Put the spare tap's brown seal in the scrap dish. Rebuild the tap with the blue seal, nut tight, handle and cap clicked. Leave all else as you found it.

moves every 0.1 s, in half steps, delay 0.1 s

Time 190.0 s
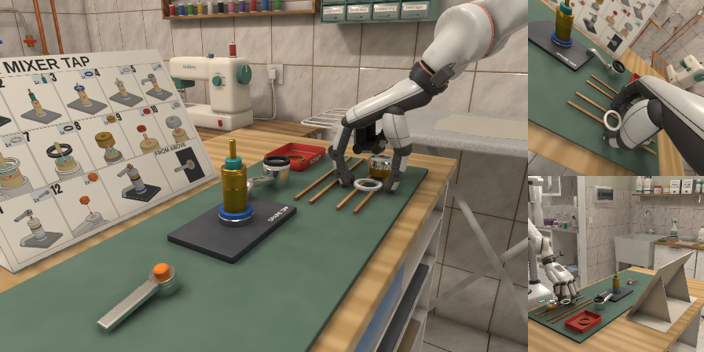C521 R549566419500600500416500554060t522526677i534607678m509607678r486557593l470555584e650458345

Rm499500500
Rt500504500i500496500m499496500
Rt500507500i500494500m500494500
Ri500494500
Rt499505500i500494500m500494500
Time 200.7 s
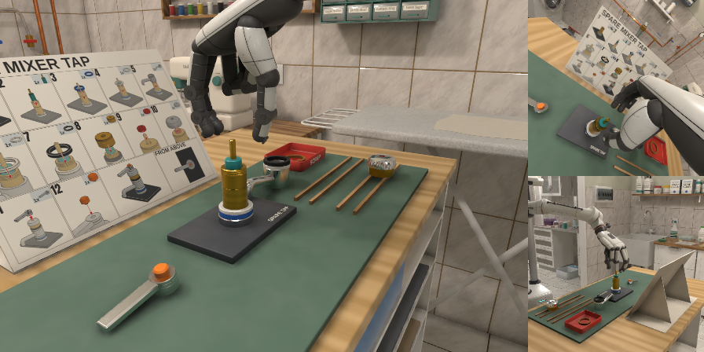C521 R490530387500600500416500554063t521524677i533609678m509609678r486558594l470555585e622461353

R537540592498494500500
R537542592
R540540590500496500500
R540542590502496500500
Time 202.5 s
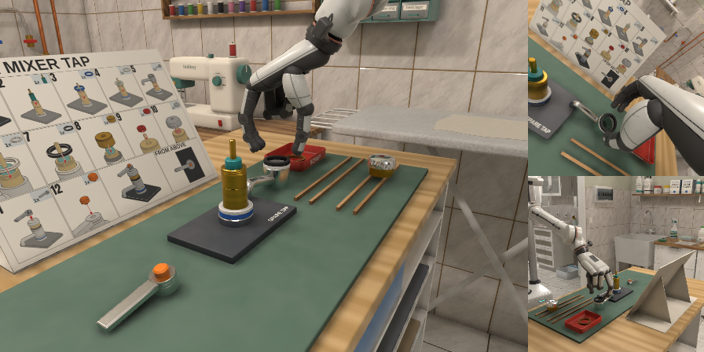C521 R506550428500600500412501547063t521524677i533609678m509609678r486558594l470555585e622462363

R502516498
R500534498
R502548500
R504550500
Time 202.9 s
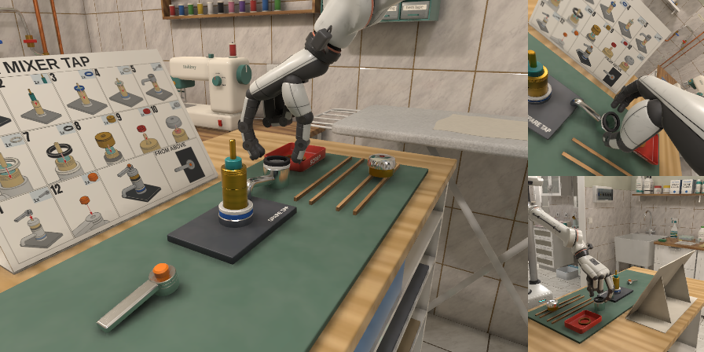C521 R506555428500600500412501547063t521524677i533609678m509609678r486558594l470555585e622463364

R504542500
R502524500
R502510500
hold
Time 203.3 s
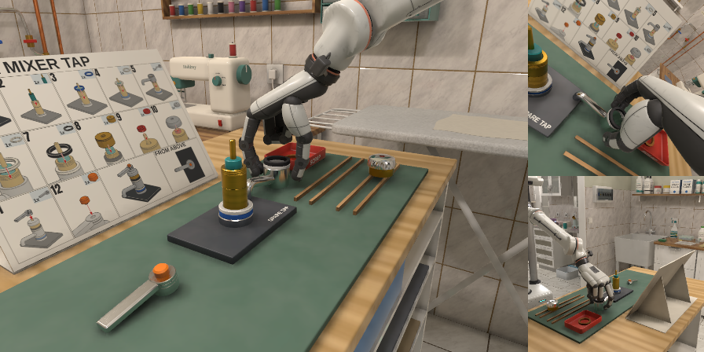C521 R506563428501600499412501547063t521524677i533609678m509609678r486558594l470555585e619464365

hold
Rt500503500i500497500m500496500
Rt500506500i500494500m500494500
Rm500494500
Rt500505500i500494500m500494500
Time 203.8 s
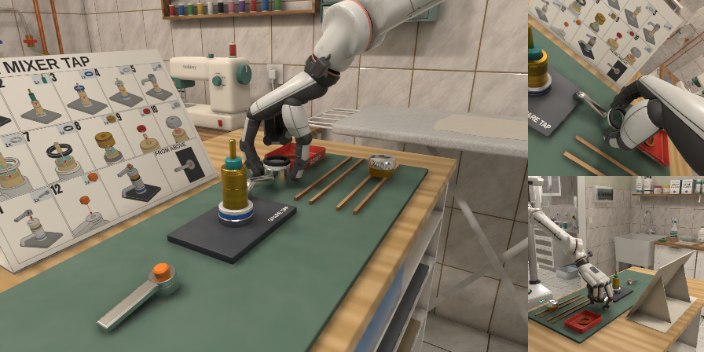C521 R506563428500600500412501547055t521528677i533604678m509605678r486558594l470555585e619464365

Rt500504500i500494500m500494500
Rt500504500i500494500m500494500
Rt500505500i500494500m500494500
Rt500505499i500497499m500497499l500500499
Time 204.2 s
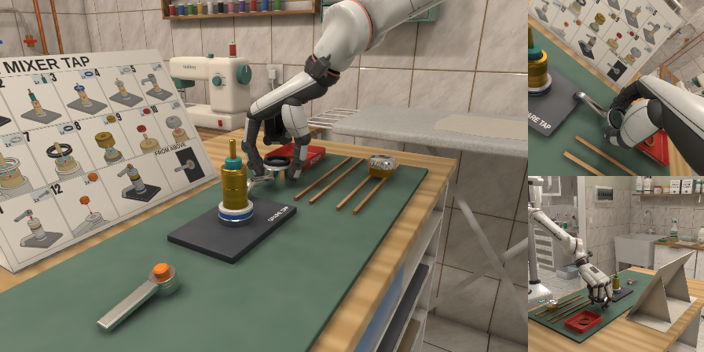C521 R506563428500600500412500547046t521531677i534599679m509598679r486558594l470555585e619464365

Rt501515497i499493498m499493497r500500496l500501497
Rt502524494i499489497m499490495l501500496
Rt502525494i499488497m499488496r500500496l501501496
Rt502526494i499486497m500487496r500500496l501501496
Ri498486497r500500496
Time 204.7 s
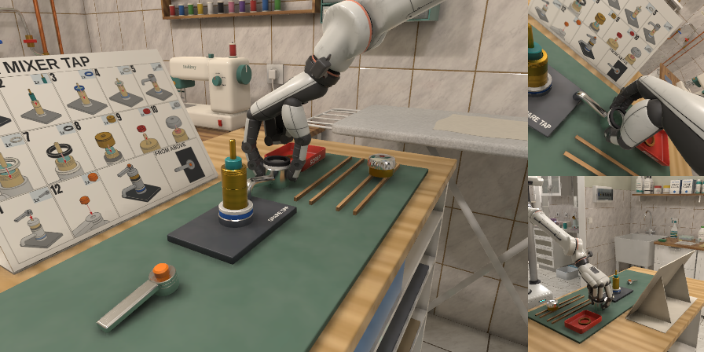C521 R506564428500600500412501547043t521533677i534598678m509597678r486557590l470556581e619464365

Rr500501496l500501497
Rr499501496l500501497
R502494498
R502482498r499501496l500501497
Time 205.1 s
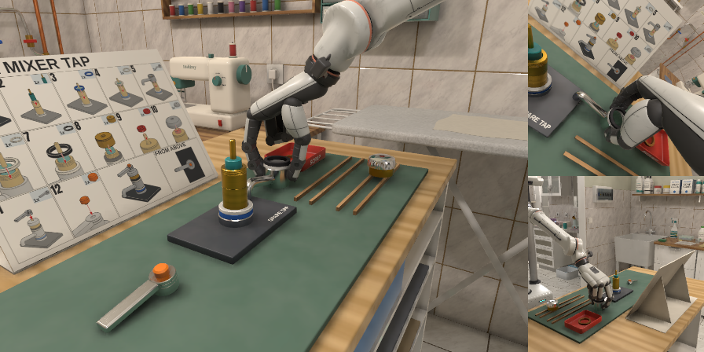C521 R506563428500600500412501547043t521533677i534597678m509597678r486558585l470557577e619464365

R502466498
R502448500r500501497l500501497
R500434498t503526493r500502498l500501498
R498430492500498500500
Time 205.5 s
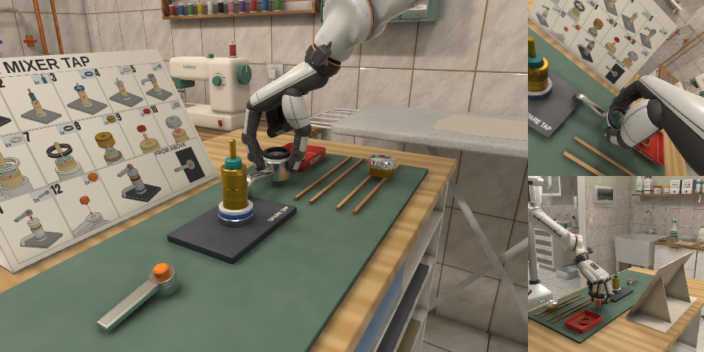C521 R506558428500600500412500547043t521533677i534597678m509597678r486559581l469559574e621463364

R497436486500494500500
R493440478498476500500
R490446469496454500500
R484450459494442502500
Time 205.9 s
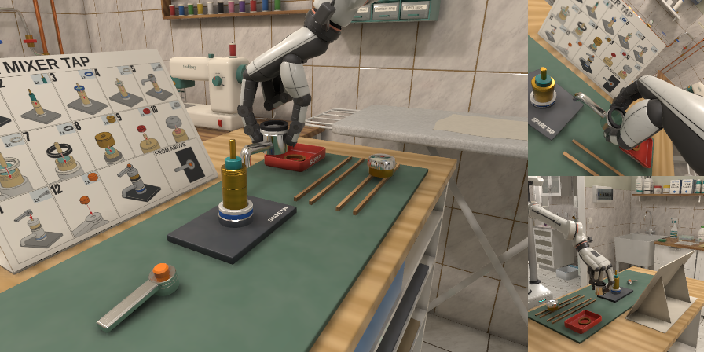C521 R505544425501600500408500540043t522533677i534598678m509597678r486560580l469559572e623462363

R480450451494438502500
R481450449494438502500
R479452447494436500500
R479454447492438500500
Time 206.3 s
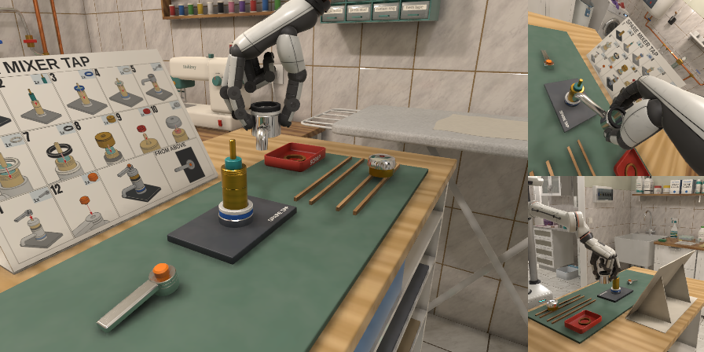C521 R500533415501600499400501495043t522533677i534598678m509597678r486560580l469559572e619464366

R477458443492438500500
R477464441492436500500
R475472435492436498500
R473484431492440498500
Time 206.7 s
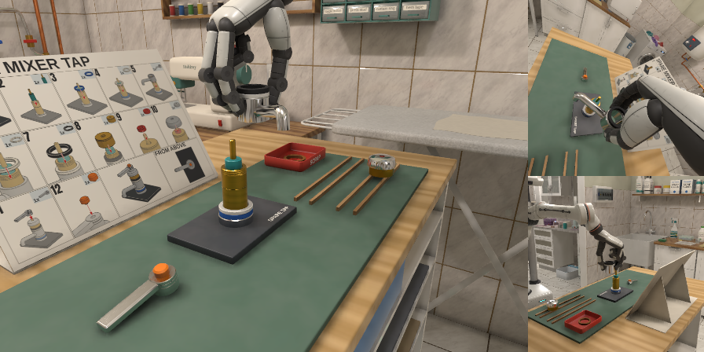C521 R495524402502600498414501449043t522533677i534598678m509597678r486560580l469559572e607470372

R472496428494442496500
R477512441494450496500
R484528457494460496500t501526493r500501499
R495544478496474498500
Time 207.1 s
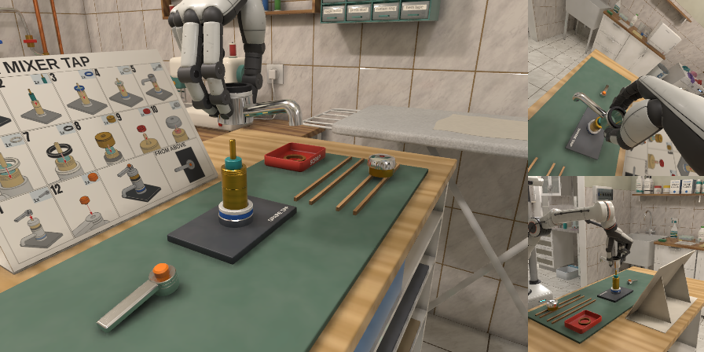C521 R489524388505600498444501417043t522533677i534598678m509597678r486560580l469559572e590484376

R501556490496486498500
R504550496496494498500
R502534500498496498500
R504514500
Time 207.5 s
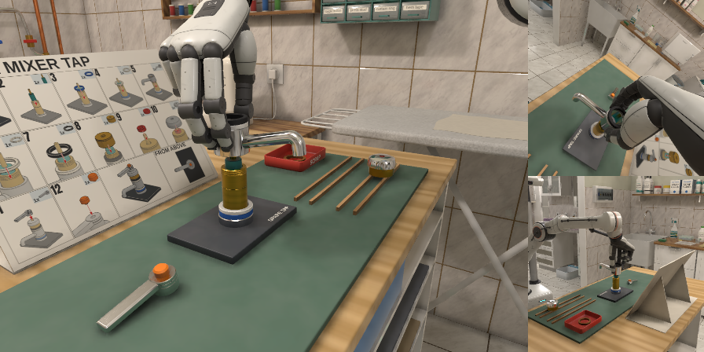C521 R488535385507600497456500410043t521533677i534598678m509597678r486561579l469559572e586488376

hold
hold
hold
hold
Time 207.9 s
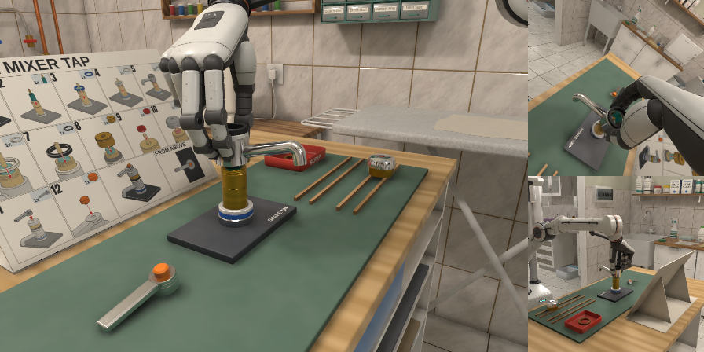C521 R488537385507600497456500410043t521533677i534598678m509597678r486561579l469559572e586488376

hold
hold
R504496500
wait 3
R504502500500494500500
R504508498500488500500
R504514498
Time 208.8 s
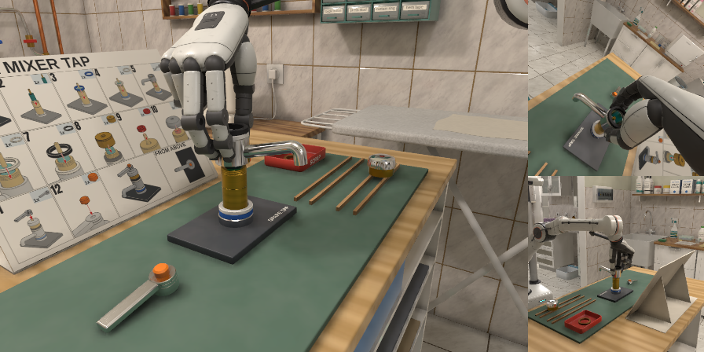C521 R488537385507600497459500409043t521533677i534598678m509597678r486561579l469559572e585489376

R504514498
hold
hold
R504496500
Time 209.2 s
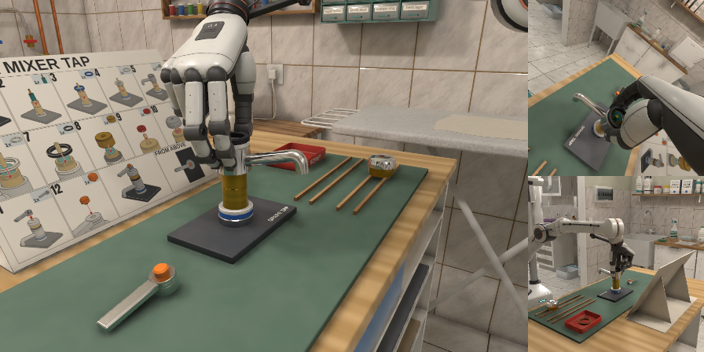C521 R488540385507600497461500408043t521533677i534598678m509597678r486561579l469559572e584490376

hold
R504500500
R504510498
R504522498500498500500
R504528500
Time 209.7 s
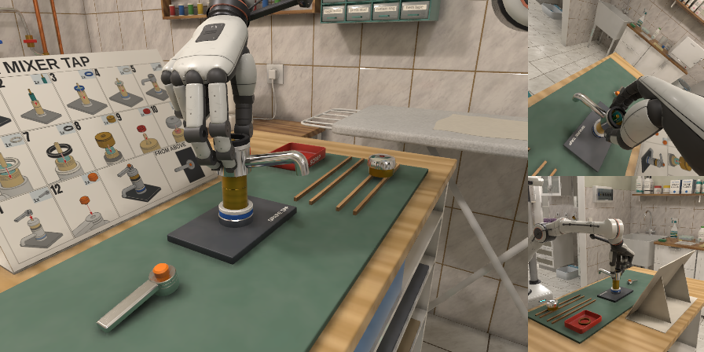C521 R488541385507600497461500408043t521533677i534598678m509597678r486561579l469559572e585489376

R504524500
R504512500
hold
R504496500
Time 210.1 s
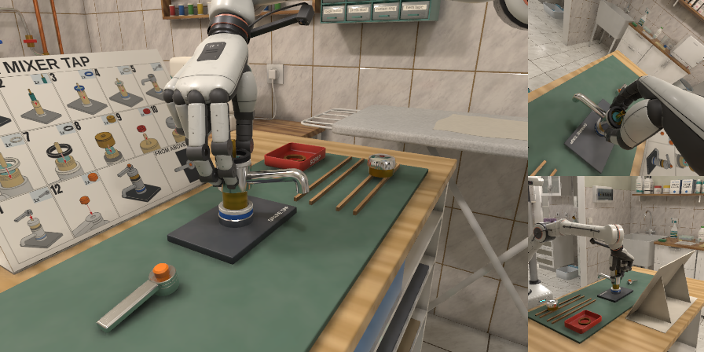C521 R488547385507600497462500407043t521533677i534598678m509597678r486561579l469559572e585489376

hold
R504496498
R504500498500500502500
R506504496
R506506498500500502500
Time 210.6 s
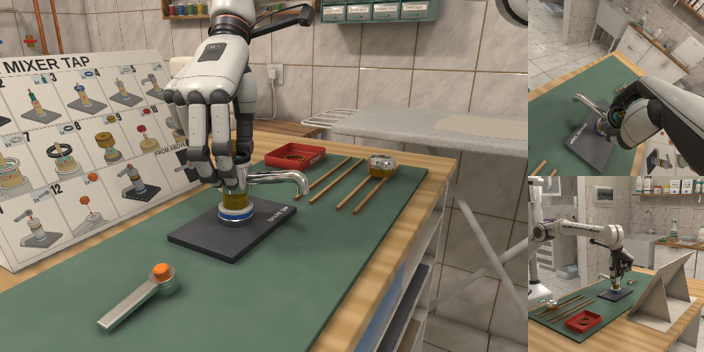C521 R488548384507600497462500407043t521533677i534598678m509597678r486561579l469559572e586488376

R504510498
R504516498
R504520498
R504518498
